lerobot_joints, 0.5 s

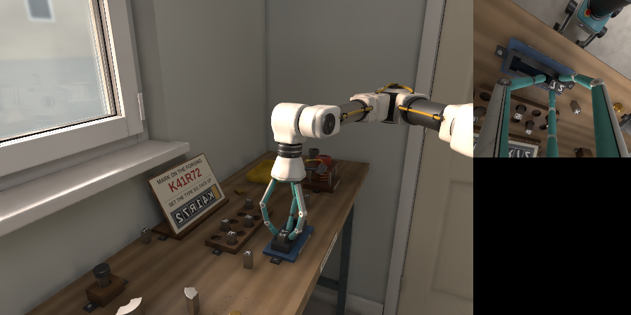R joints 97 58 -90 132 93 -85 -15, 471 -170 50, 0 10 -99, 2 99 10, 33, tips 0 -23 199, 20 11 199, -20 11 199. Torso joints 292. Base. Camera 211 502 499, 48 -81 -32, -87 -50 -4
{"j1.pos": 96.6, "j2.pos": 57.7, "j3.pos": -89.6, "j4.pos": 132.1, "j5.pos": 93.3, "j6.pos": -85.4, "j7.pos": -14.6, "grip.pos": 19, "thumb_x.pos": 0.0, "thumb_y.pos": -22.6, "thumb_z.pos": 199.2, "index_x.pos": 20.3, "index_y.pos": 11.4, "index_z.pos": 199.3, "middle_x.pos": -20.2, "middle_y.pos": 11.5, "middle_z.pos": 199.3, "t1.pos": 291.9, "forward.pos": 0.0, "left.pos": 0.0, "turn_left.pos": 0.0}

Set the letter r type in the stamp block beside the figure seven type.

{"j1.pos": 101.5, "j2.pos": 63.5, "j3.pos": -89.2, "j4.pos": 130.5, "j5.pos": 98.0, "j6.pos": -89.3, "j7.pos": -3.3, "grip.pos": 20, "thumb_x.pos": 0.0, "thumb_y.pos": -23.4, "thumb_z.pos": 199.1, "index_x.pos": 21.0, "index_y.pos": 11.9, "index_z.pos": 199.3, "middle_x.pos": -21.0, "middle_y.pos": 12.2, "middle_z.pos": 199.3, "t1.pos": 290.1, "forward.pos": 0.0, "left.pos": 0.0, "turn_left.pos": 0.0}
